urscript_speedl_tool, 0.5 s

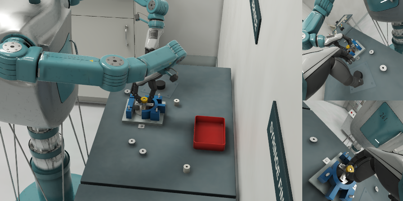R -23 989 1310, -1 100 0, -100 -1 4, 20, tips 15 29 124, 24 64 125, 6 64 125. L 1 951 1508, 0 100 0, 12 0 99, 63, tips 15 -8 124, 24 -86 126, 7 -86 125. Base. Camera 1062, 0 61 80, 100 0 0

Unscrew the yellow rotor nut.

speedl(in_tool([0.000, 0.000, -0.001, 0.01, -0.01, 1.54]), a=5) # right
rq_move(182) # right
set_thumb([0.003, -0.029, 0.006]) # right
set_index([0.002, 0.020, 0.003]) # right
set_middle([0.000, 0.018, 0.004]) # right
speedl(in_tool([0.000, 0.000, 0.000, 0.00, 0.00, 0.00]), a=5) # left
rq_move(88) # left
set_thumb([0.000, 0.000, 0.000]) # left
set_index([0.000, 0.000, 0.000]) # left
set_middle([0.000, 0.000, 0.000]) # left
set_base([0.000, 0.000, 0.000])
